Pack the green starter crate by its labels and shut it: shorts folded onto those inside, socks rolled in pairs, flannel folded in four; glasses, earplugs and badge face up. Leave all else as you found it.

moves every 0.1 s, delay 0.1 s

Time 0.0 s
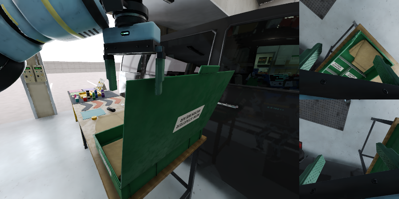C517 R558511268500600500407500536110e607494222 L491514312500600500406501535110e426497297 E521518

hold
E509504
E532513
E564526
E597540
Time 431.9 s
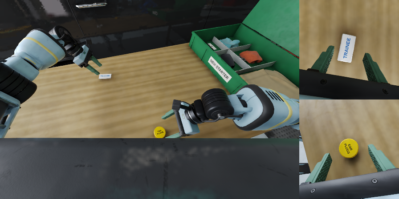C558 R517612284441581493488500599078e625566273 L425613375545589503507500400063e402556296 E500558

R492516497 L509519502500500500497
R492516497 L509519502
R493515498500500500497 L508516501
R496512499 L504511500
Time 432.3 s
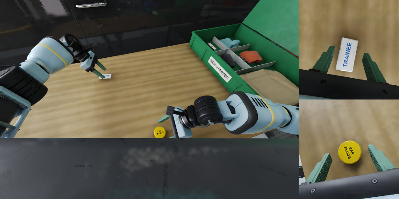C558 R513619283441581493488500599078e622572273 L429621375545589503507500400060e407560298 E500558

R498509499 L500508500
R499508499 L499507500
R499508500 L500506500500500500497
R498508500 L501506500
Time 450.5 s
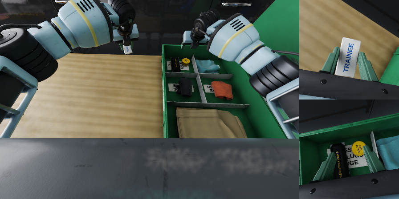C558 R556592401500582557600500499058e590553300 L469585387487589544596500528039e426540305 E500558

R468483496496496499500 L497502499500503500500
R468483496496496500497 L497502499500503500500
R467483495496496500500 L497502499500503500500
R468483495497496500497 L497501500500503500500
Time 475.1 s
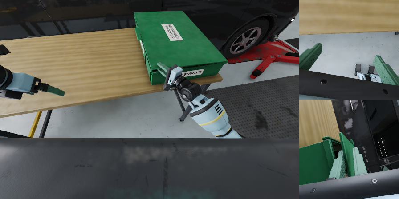C558 R512593363437497578507400502017e589611257 L402584311502594534600500494110e355539231 E500558

R502503498
R503504496
R504504495
R505504494
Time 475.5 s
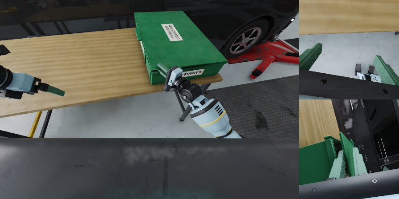C558 R513595362437497578507400502017e590611256 L402584311502594534600500494110e355539231 E500558

R505502494
R505502493
R505503493
R506503492
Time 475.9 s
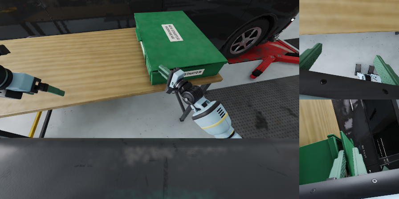C558 R515595360437496578507400501016e592612254 L402584311502594534600500494110e355539231 E500558

R507503492
R508503491
R508503489
R510502487
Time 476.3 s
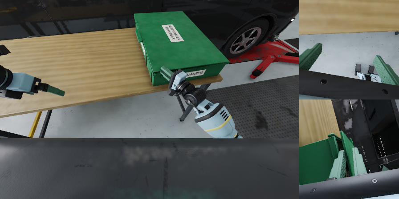C558 R517595357437496578507400501016e594612252 L402584311502594534600500494110e355539231 E500558

R512501485499500499506
R514499482
R516498479499500500529
R518494477
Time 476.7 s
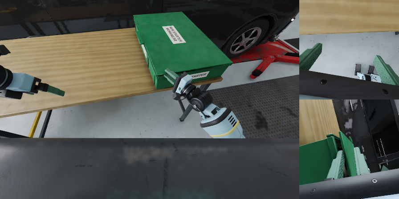C558 R522594351437496578507400500028e599612246 L402584311502594534600500494110e355539231 E500558

R519496477498500500540
R518498477498500499529
R517500478497500499540
R516503481496500499530
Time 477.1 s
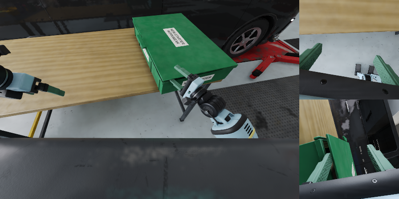C558 R530587342437493577508400498081e606610238 L402584311502594534600500494110e355539231 E500558

R514506484495501498522
R511510488
R508511492
R505511496495500498500
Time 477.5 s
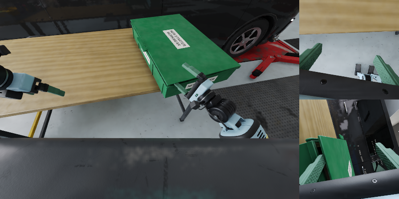C558 R534584336437492577508400497107e611608232 L402584311502594534600500494110e355539231 E500558

hold
hold
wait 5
R501511500
R500511501
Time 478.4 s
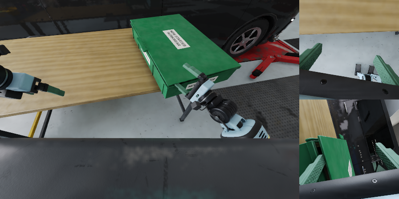C558 R534584336437493577509400497108e612608232 L402584311502594534600500494110e355539231 E500558

R498511504
R496511507
R493511511
R491511514
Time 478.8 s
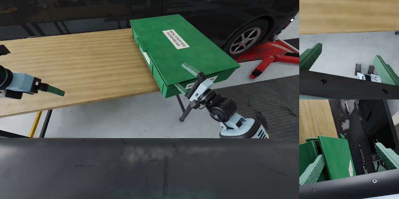C558 R533584337437495577507400499107e611608233 L402584311502594534600500494110e355539232 E500558

R490511516
R489511516
R489511516
R489511516
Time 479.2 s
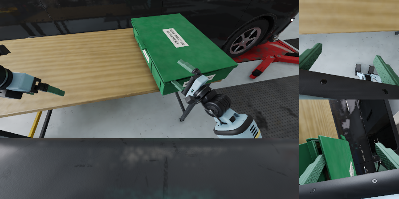C558 R530584342437495578507400500107e606610238 L402584311502594534600500494110e355539232 E500558

R489511515
R490511514
R491511513e496500511
R492511512e497499510
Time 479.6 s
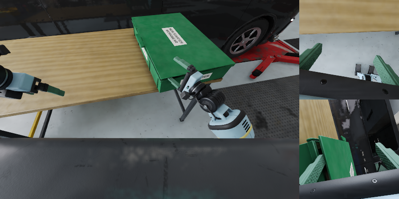C558 R526584347437495578507400500107e602611243 L402584311502594534600500494110e355539232 E500558

R494511509e497500506
R495511507e498500504
Re499500502
hold
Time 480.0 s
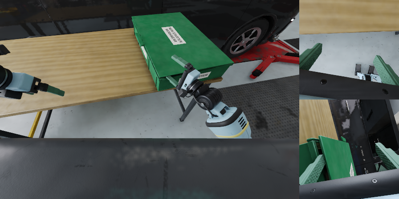C558 R525584349437495578507400500107e601611246 L402584311502594534600500494110e355539232 E500558

hold
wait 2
R497512505
R496512506
R494511509
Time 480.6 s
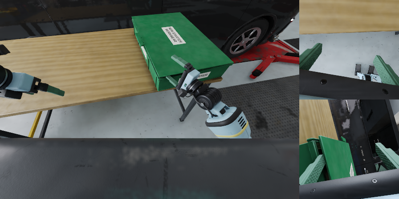C558 R524584349437495578507400500107e600611246 L402584311502594534600500494110e355539232 E500558

R492511512
R490512514
R490512514
R489512514
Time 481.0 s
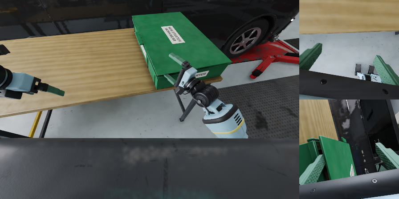C558 R522584352437495578507400500107e598612249 L402584311502594534600500494110e355539232 E500558

R489512515
R489512516
R490512515
R490512513
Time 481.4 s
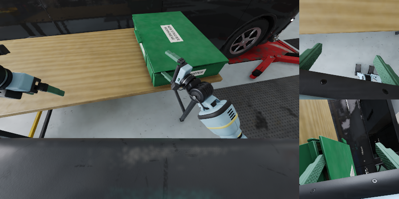C558 R518584357437495578507400500107e594611253 L402584311502594534600500494110e355539232 E500558

R491512511
R493512509
R495512508
hold
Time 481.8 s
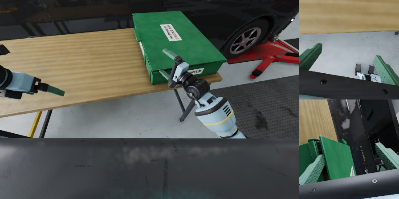C558 R516584360437495578507400500107e591611257 L402584311502594534600500494110e355539232 E500558

R497511504
R498508504
R498505503
R499502502
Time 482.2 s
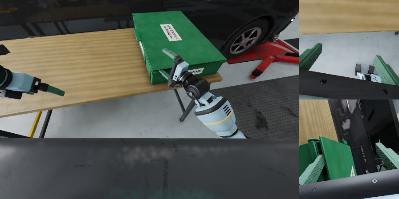C558 R516584360437496578507400500108e591611257 L402584311502594534600500494110e355539232 E500558

R499500501
R499499501
hold
hold
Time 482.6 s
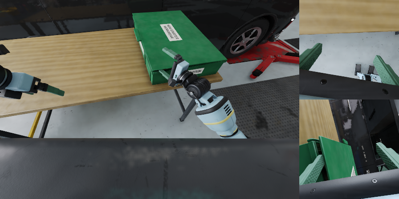C558 R516583360437497578506400502110e591611257 L402583311502594534600500494110e355539231 E500558

R500498500
R500496499
R501496497
R503498493
R506500488
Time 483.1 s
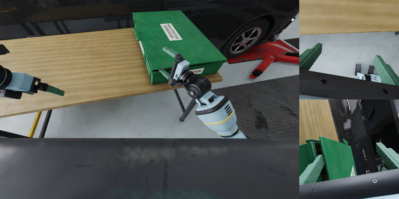C558 R516582359437497578506400501110e591611256 L402584311502594534600500494110e355539231 E500558

R507500486
R507500487
R506501490
R503501495
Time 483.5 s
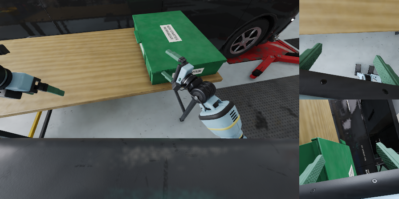C558 R519582354437497578507400501110e594612252 L402584311502594534600500494110e355539231 E500558

hold
hold
hold
R502500496
R505499492
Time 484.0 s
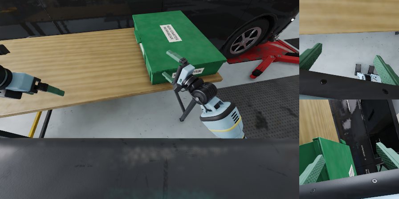C558 R520582353437497578507400501110e595612250 L402584311502594534600500494110e355539231 E500558

R508497488
R511496483
R514496479
R516495477
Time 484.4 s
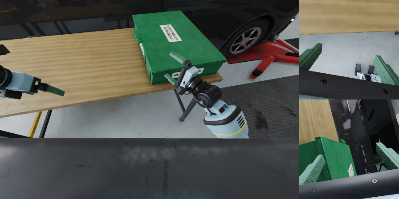C558 R523581348437497578507400501110e598612246 L402584311502594534600500494110e355539231 E500558

R516494476
R516494476
R514495478
R512496481
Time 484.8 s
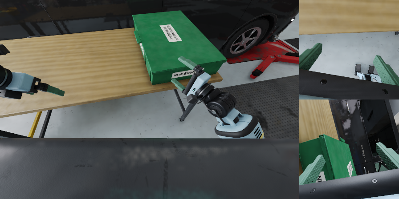C558 R530579337437497578507400501110e606611236 L402584311502594534600500494110e355539231 E500558

R509497486
R505498491
R502499496
R501500499
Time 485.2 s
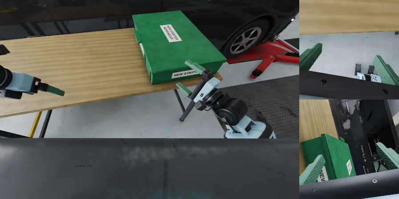C558 R534577331437497578507400501110e610609230 L402584311502594534600500494110e355539231 E500558

hold
hold
hold
hold
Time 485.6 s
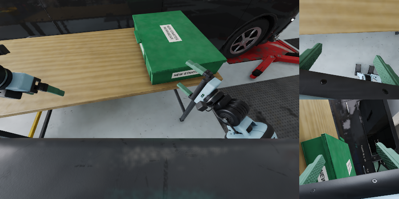C558 R534577330437497578507400501110e610609229 L402584311502594534600500494110e355539231 E500558

hold
hold
hold
hold
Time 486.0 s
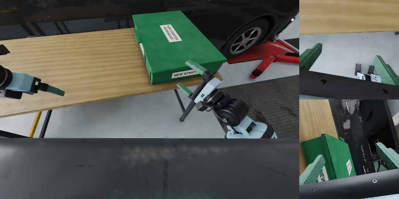C558 R534577330437497578507400501110e610609229 L402584311502594534600500494110e355539231 E500558

hold
hold
hold
hold
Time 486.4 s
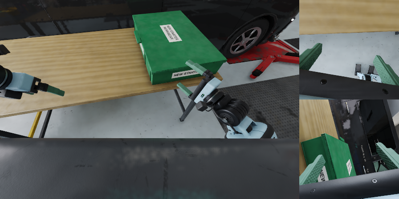C558 R534577330437497578507400501110e610609229 L402584311502594534600500494110e355539231 E500558

done
